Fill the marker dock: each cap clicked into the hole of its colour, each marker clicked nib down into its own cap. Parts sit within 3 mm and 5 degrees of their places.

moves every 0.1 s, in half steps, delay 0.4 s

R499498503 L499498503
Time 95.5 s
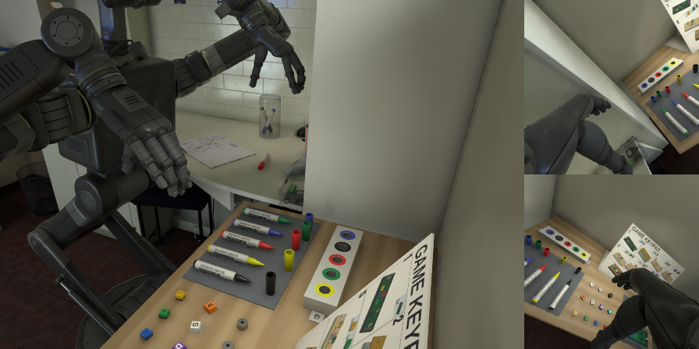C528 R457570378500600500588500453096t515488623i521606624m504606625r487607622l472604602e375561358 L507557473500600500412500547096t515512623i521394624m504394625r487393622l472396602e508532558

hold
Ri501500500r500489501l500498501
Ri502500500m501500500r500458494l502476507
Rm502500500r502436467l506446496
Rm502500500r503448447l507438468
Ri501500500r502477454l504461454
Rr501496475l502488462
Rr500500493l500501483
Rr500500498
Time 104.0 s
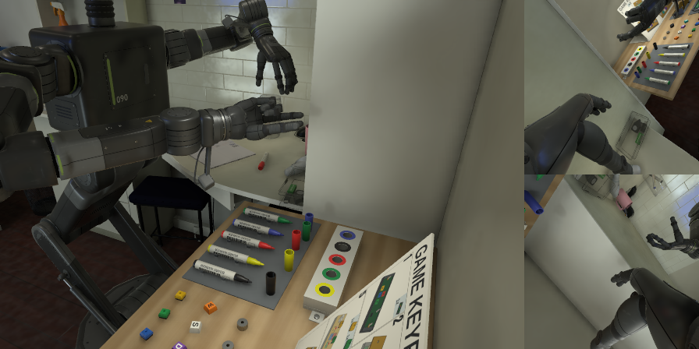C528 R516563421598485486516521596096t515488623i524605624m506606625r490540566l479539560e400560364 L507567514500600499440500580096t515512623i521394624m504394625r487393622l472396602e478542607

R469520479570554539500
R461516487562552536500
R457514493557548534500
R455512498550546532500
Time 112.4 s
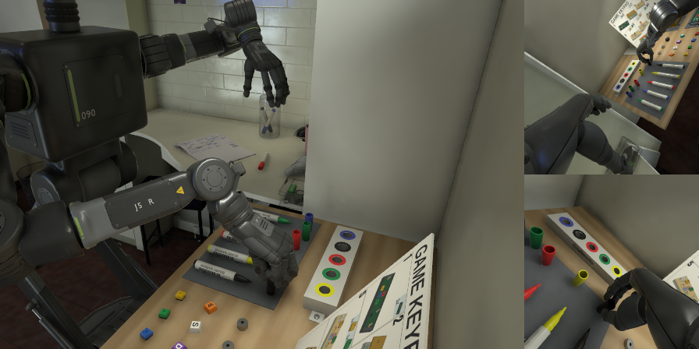C528 R505623379501600499597498474013t516532625i524560626m506561626r490540567l479539560e410581347 L499567482500600499440501580096t515512623i521394624m504394625r487393622l472396602e470542576

R551458540498500490500i499493497m500493497r500500497l501501497
R570460554497500488500t501512496r500500497
R583468563496500486500r500500497l500500498e574486557
R588474568497500488500t501514495i498493498m500493497r500500497l500500498e575484565
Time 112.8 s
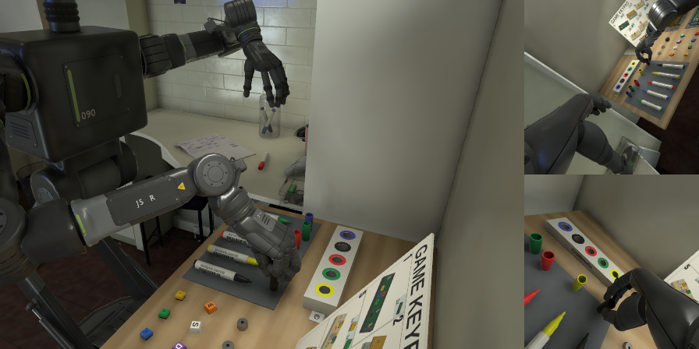C528 R507620380504600499597496474011t516535624i524560626m506561625r490540564l479539558e411580348 L499567482500600499440500580096t515512623i521394624m504394625r487393622l472396602e470542576

R587480566498500486500t502516495m500492497l500500498e572486571
R586490564498500486500t502517494i498492497m500491496r500501497l500501498
R573500555496500486500l500501498
R554508541497500488500l500501498
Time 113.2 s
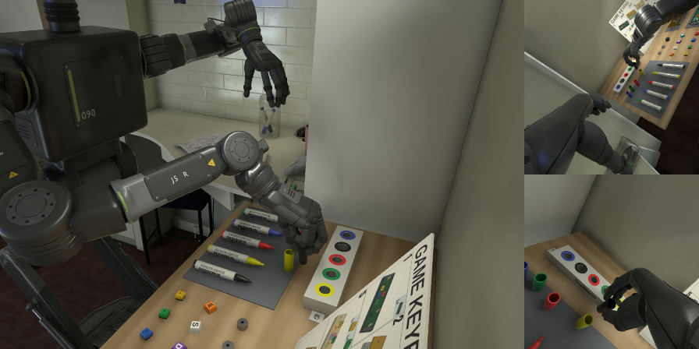C528 R521613391511599497596488474011t515534624i524560625m506561625r490540561l479540555e423578356 L499567482500600499440500580096t515512623i521394624m504394625r487393622l472396602e470542576

R530512524498500490500r500501499
R511510510
R501504502500500496500
Rm499492497r499501499
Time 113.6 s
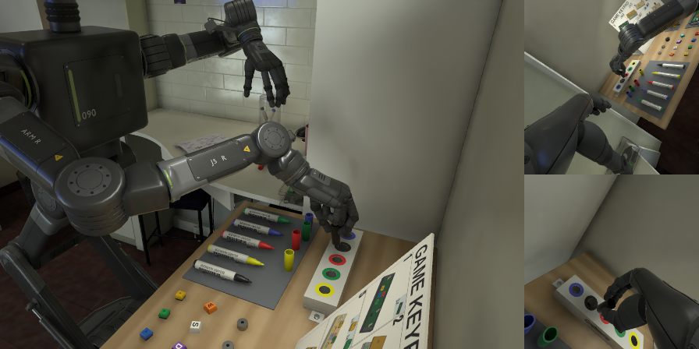C528 R537612402518598496595481475011t516534624i524560625m507560625r490541558l478541553e436576370 L499567482500600499440501580096t515512623i521394624m504394625r487393622l472396602e470542576

hold
hold
R497508499499500503500
R499516498500500504500
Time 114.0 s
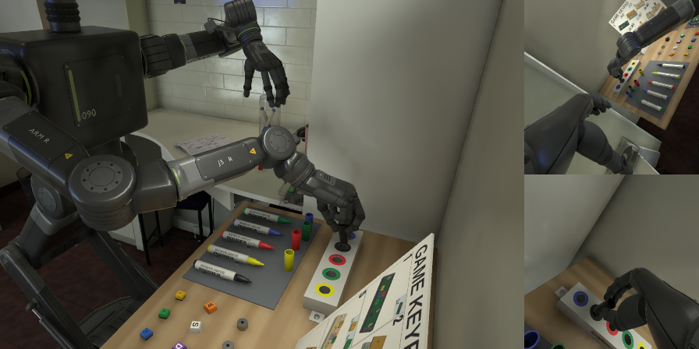C528 R541614406523597495594476475011t516534624i524560625m507560625r490542557l478541551e438577375 L499567482500600499440500580096t515512623i521394624m504394625r487393622l472396602e470542575

R499520498500500504500
R499516498
R498510501501500502500
R498504501502500505500t500516495m500490496r500501499
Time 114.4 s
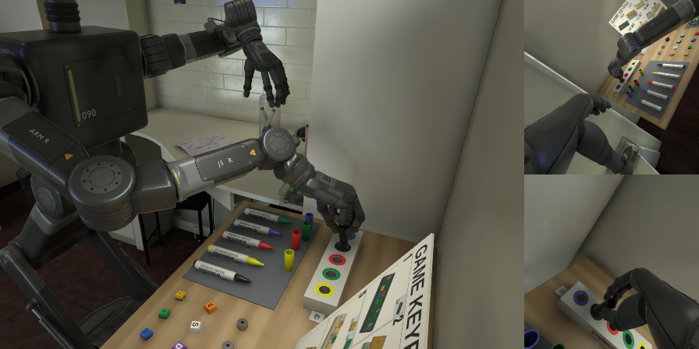C528 R541614406523597494594477475011t516534624i524560625m506560625r490542556l478541551e438577375 L499567482500600499440501580096t515512623i521394624m504394625r487393622l472396602e470542576

R502502499503500512500
R505502496504500518500
R505500496504500514500t499516494i499494498
hold
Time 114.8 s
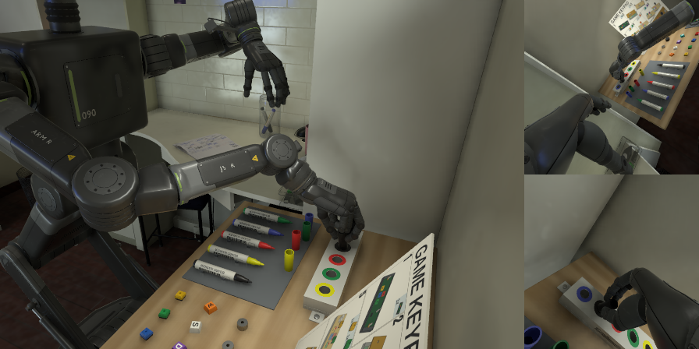C528 R541618406520598495595479475010t517535624i524558624m506561626r490542556l478541551e438578376 L499567482500600499440500580096t515512623i521394624m504394625r487393622l472396602e470542576

hold
R497496499
hold
hold
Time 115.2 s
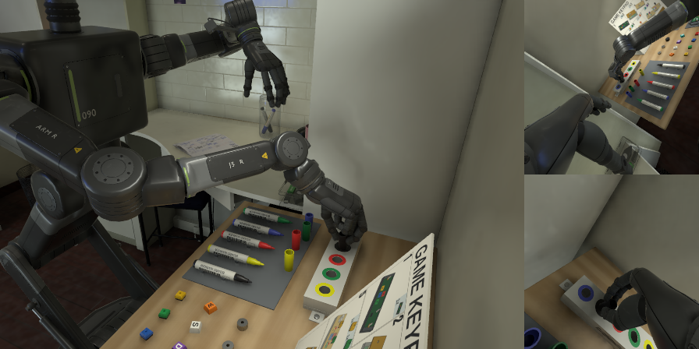C528 R542619406511599497596489474010t517535624i524558624m506561626r490543556l478541551e441576380 L499567482500600499440500580096t515512623i521394624m504394625r487393622l472396602e470542576

hold
Ri499495499m499489495
hold
hold
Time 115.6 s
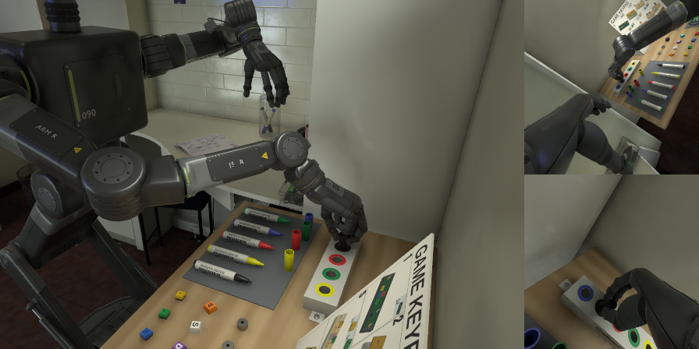C528 R542619405511599497596489474010t516535624i524558624m506561626r490543556l478541551e441575380 L499567482500600499440500580096t515512623i521394624m504394625r487393622l472396602e470542575

R499504498500500504500t501519493i498492497m500487493e507488506
R502510499502500510500t501520492m500486493e513480514
R504516498502500510500t501521492e514482516
R501520497e507492510
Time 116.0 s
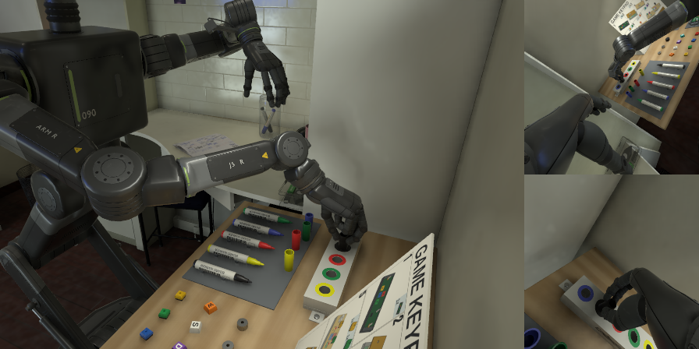C528 R542619405511599497596489474009t516536624i524558625m505561626r490543556l478541551e441575380 L499567482500600499440500580096t515512623i521394624m504394625r487393622l472396602e470542576

R498522496e502498504
R497522497e501500502
R497524497e501502502
Re500504504
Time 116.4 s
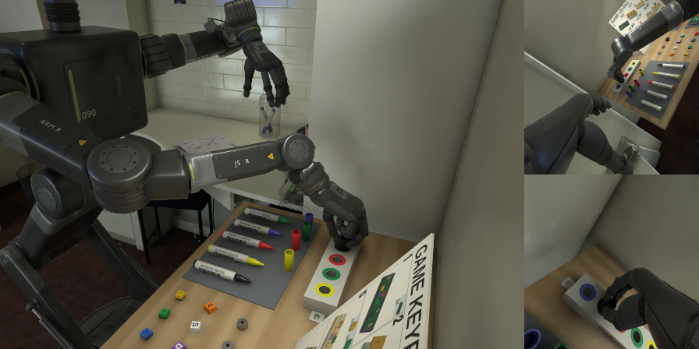C528 R543622406505600498596494474009t516535624i524558625m506561625r490543556l478541551e443573382 L499567482500600499440500580096t515512623i521394624m504394625r487393622l472396602e470542576

hold
hold
R498520495
R498516495t501522491i498492497m500490496
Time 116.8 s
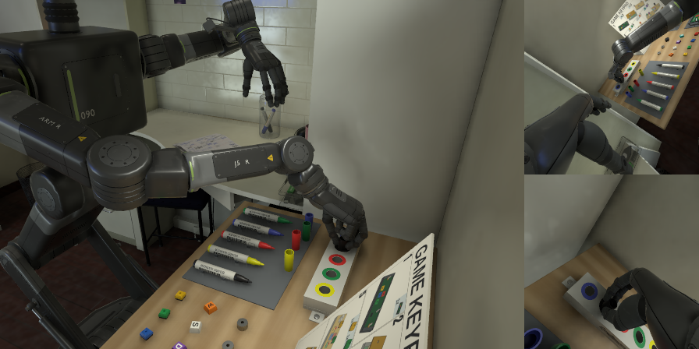C528 R543622406507600498596493475009t516535624i524557624m506560625r490543556l478541551e443572382 L498566483500600499440501580096t515512623i521394624m504394625r487393622l472396602e470542575

R498504495e503492497
R498492495e503480492
R498492495e504482494
hold
R498494496
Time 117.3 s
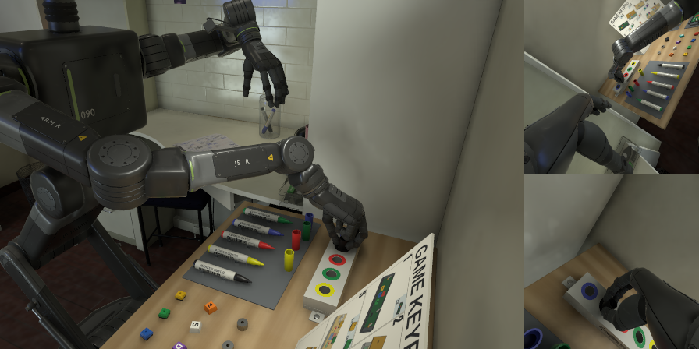C528 R543622406506600498597494475009t516535624i524557624m506560625r490543556l478541551e443571382 L498567483500600499440501580096t515512623i521394624m504394625r487393622l472396602e470542576

hold
Rt501521492
Rt500510497i499496499m500495498
R498496496t500499500i500501500m500500501
Rm500501500e503488497
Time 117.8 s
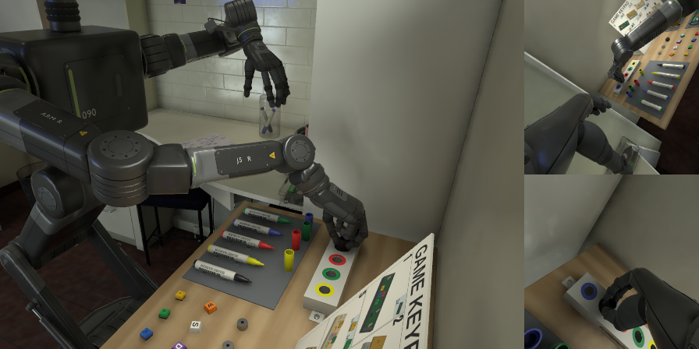C528 R543622406505600498597495474009t517535624i524558625m506561625r490543556l478541551e443569381 L499567482500600499440500580096t515512623i521394624m504394625r487393622l472396602e470542576

R498494496t500499500i500502500m500502500
R493482499t500499500i500502500m500503500
R483466501t499498500i500503500m500504500e498480481
R463456510501500502500t499490500i500510500m500509500r500499502l501498502
R436456518502500504500t499485500i499516500m500513500r500498506l501498505
R416472527502500504500t499487500i499514500r500499505l501498505
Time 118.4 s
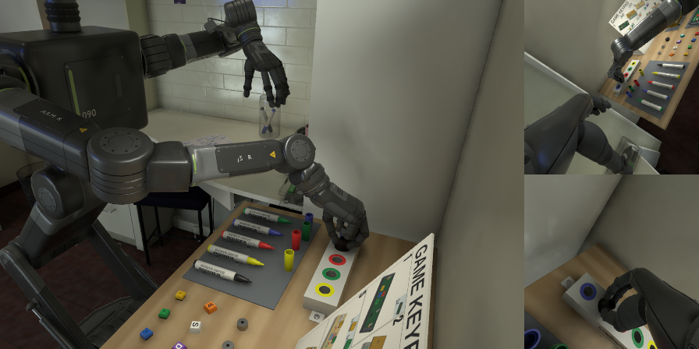C528 R543622406506600498596494474014t517532625i524560625m506562625r490543556l478541551e444567380 L499567482500600499440500580096t515512623i521394624m504394625r487393622l472396602e470542575

R407494527502500504500i499507500m501506500r500499503l500499503
R418512526502500505500r500498503l500500502
R442518517r500498504l500500502e484510479
R467516510r500499503
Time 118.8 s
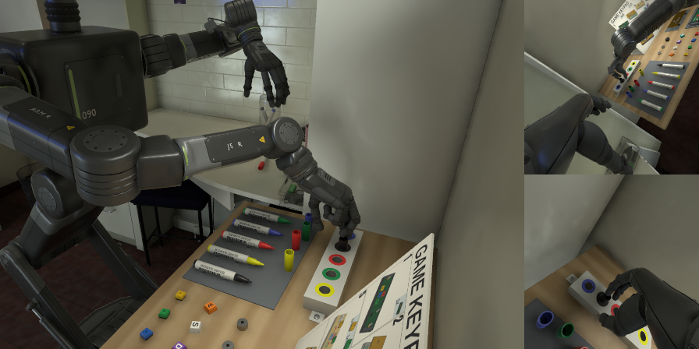C528 R534614408505600499596495474037t516522625i524574625m506574626r490541560l479539554e441564373 L499567482500600499440500580096t515512623i521394624m504394625r487393622l472396602e470542575

Rr500500502l501500502
Rr500501501
Rr500501501l500500502
Rr500501501l500500501
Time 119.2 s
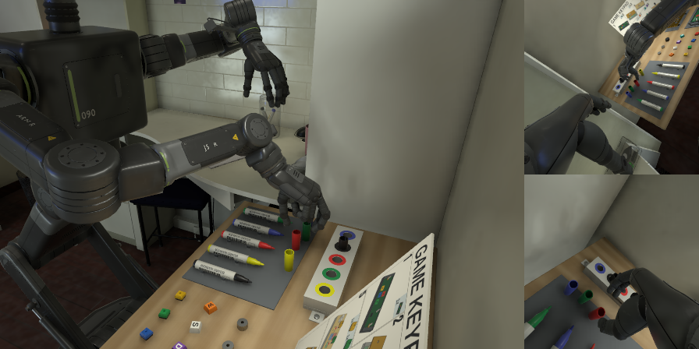C528 R520616412503600499596497474045t515517625i523577625m507577626r490539564l478539557e436566365 L499567482500600499440500580096t515512623i521394624m504394625r487393622l472396602e470542576

R497500499t500504500i500497500m500496500
R497510499t500505500i500495500m500494500
R497520499t500505500
R498526501t500505500i500496500m500494500
R498526501t500504500i500496500m500494500
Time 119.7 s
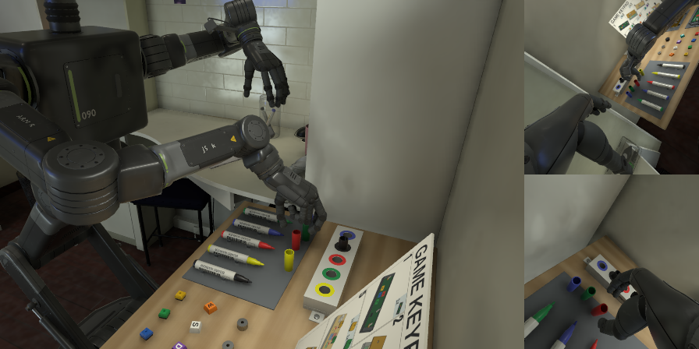C528 R519617413502600500597498474045t515517625i523577625m507577626r490540566l479539560e436567365 L499567482500600499440501580096t515512623i521394624m504394625r487393622l472396602e470542576

R497520499t500505500i500496500m500494500
R499510498500498500500t499505500i500496500m500494500
Rt499505500i500496500m500494500
R497498499t500505500i500496500m500494500
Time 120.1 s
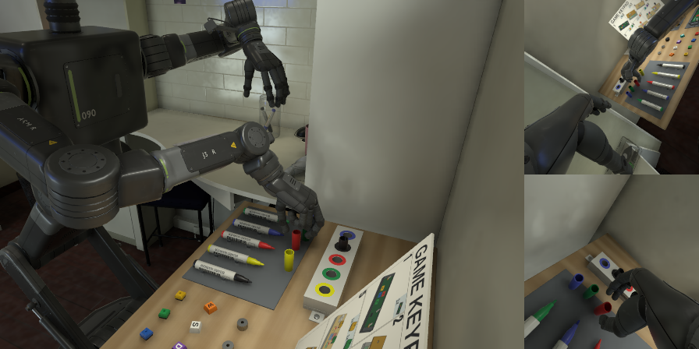C528 R519621413502600500597498474033t515523625i523572625m507570626r490540566l479539560e435568365 L499567482500600499440501580096t515512623i521394624m504394625r487393622l472396602e470542576

Rt500505500i500496500m500494500
Rt500505500i500496500m500494500
Rt500501499i500496500m500499499
Rt500500499i500495500
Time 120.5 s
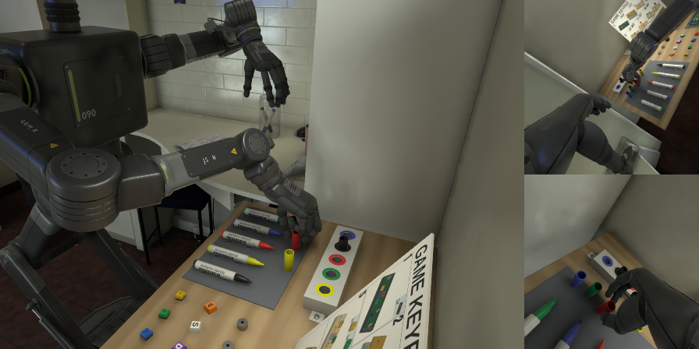C528 R520623413502600500597498475021t515528625i523567625m507562626r490540566l479539560e435570366 L499567482500600499440501580096t515512623i521394624m504394625r487393622l472396602e470542576

Ri500495500
Ri500495500
Ri500495500
R499494498t500502500i500499500
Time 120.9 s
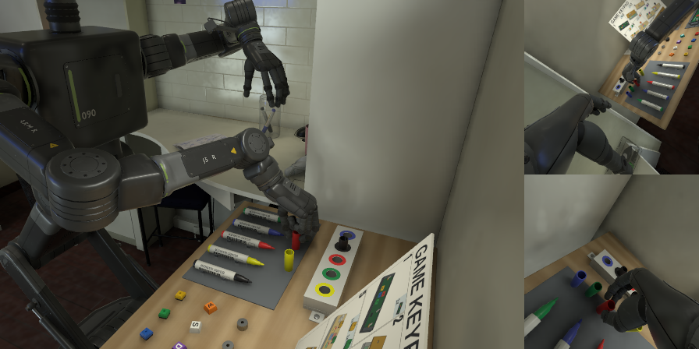C528 R519623413502600500597498475015t515530625i523562625m507559626r490540566l479539560e435570366 L499567482500600499440501580096t515512623i521394624m504394625r487393622l472396602e470542576

R499488498t501509498i499497499m499496499r500500499l500500499
R507476490500500496500t502516495i499495497m499493497r500500497l501500497
R517462479499500492500t502518495i499492497m499492497
R533454461499500487500t501514496i499493497m500494497r500500497
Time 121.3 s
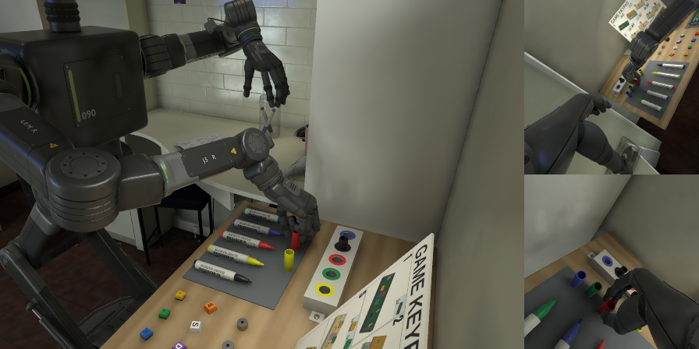C528 R519623413502600500597498475014t515529624i524557626m507559625r490540566l479539560e435570366 L499567482500600499440500580096t515512623i521394624m504394625r487393622l472396602e470542576

R547454448499500487500t501511497m500494498r500500497l501501497e500474491
R554464440498500486500e501478493
R555478442499500483500r500500497e500488496
R543498450500500485500t501512497r500500497l500500498
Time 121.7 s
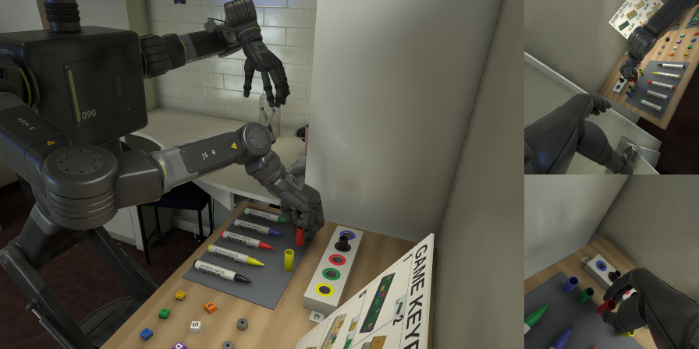C528 R521619411504600499597496475011t515532624i524558625m506558625r490540564l479539557e435568365 L499567482500600499440501580096t515512623i521394624m504394625r487393622l472396602e470542576

R531506462499500487500t501514496i498493498m500493497l500500498
R515510480499500492500t501516495i498492497r500501497l500500498
R506506493t501512497i499494498m500495498l500501498
hold
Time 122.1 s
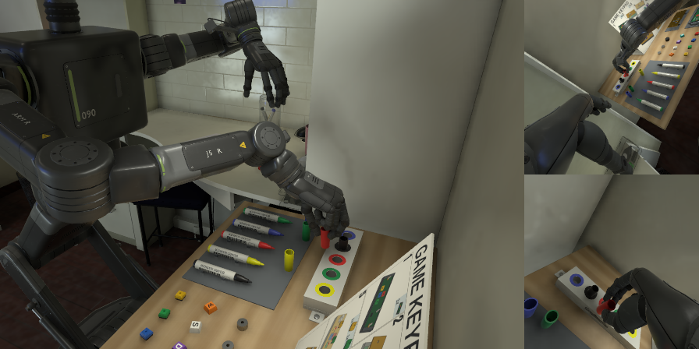C528 R533612399515599498596485475011t515532624i524557625m506558625r490540560l479540554e435565363 L499567482500600499440500580096t515512623i521394624m504394625r487393622l472396602e470542576

Rr499501499
Rl500501499
hold
Rr500502499
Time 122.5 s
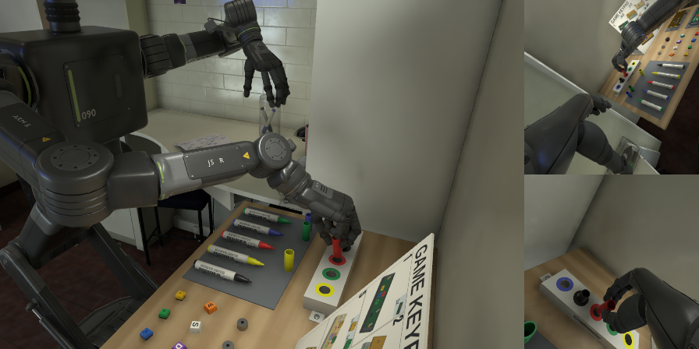C528 R537614395519598497595481475011t515531624i524557625m507558625r490541557l479540552e435566363 L499567482500600499440500580096t515512623i521394624m504394625r487393622l472396602e470542576

R497498499
hold
R497504499
R497512499497500499500
R498516501
R500514500498500501500
R499510498
